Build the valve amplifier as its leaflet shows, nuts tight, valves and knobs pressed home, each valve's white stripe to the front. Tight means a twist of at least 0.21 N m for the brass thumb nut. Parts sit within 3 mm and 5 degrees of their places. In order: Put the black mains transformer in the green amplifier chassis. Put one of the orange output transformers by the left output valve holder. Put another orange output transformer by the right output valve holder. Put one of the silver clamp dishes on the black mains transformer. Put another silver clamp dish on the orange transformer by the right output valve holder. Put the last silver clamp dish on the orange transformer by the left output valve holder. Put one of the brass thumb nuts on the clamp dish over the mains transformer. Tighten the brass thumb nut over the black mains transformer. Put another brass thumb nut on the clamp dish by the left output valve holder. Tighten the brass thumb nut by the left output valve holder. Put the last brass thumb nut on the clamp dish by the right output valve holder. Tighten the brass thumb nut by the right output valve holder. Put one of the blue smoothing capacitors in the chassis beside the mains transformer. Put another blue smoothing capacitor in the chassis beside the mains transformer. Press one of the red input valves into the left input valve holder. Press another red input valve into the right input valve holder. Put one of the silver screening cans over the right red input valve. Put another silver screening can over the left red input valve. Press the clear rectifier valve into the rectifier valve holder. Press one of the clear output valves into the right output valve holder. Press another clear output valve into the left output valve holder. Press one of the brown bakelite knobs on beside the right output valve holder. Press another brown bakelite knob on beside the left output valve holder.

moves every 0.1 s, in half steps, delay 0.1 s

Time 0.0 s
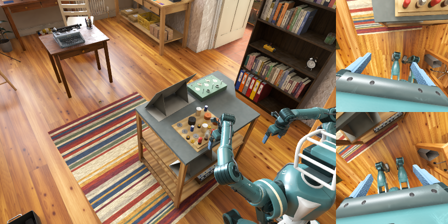C544 R669761465500600501593500536110e743717477 L584754446500600499593500537110e568703373

hold
R500496500 L500496500
R500482500e500482500 L500482500e500482500
R500466500e500464500 L500466500e500464500
R500454500e500456500 L500454500e500456500
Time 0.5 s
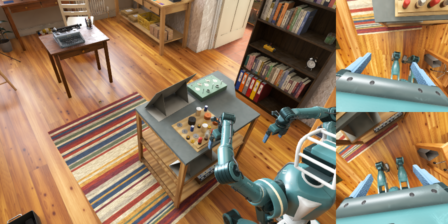C544 R669758466500600500593500536110e743716477 L583751446500600499593500537110e568702373

R500448500e499456499 L500446500e503456500
R500452500e499456499 L500452500e503458500
R500458500e500458500 L500458500e500458500
R500460500e500458500 L500460500e500458500
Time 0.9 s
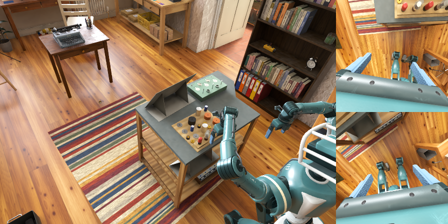C544 R669747465500600501593500536110e742706477 L583741446500600500593500537110e568692373

R500460500e500460500 L500460500e500458500
R500464500e501462501 L500464500e500460500
R500474500e501464501 L500474500e497464500
R500488500e501480501 L500488500e497480500
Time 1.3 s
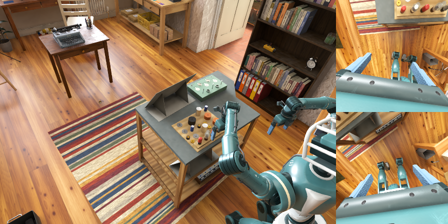C544 R669739465500600501593500536110e742697477 L583732446500600500593500537110e568683373

hold
hold
hold
hold
hold
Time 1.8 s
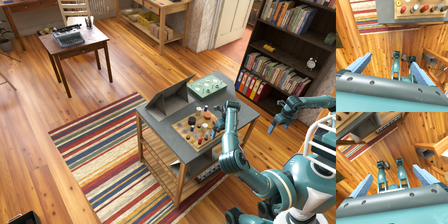C544 R669738465500600501593500536110e743695477 L583732446500600499593500537110e568681373

L499500501
L494502503504502501500
L489506506507504504500
L483508509510504504500
L479510514513506504500e494504486
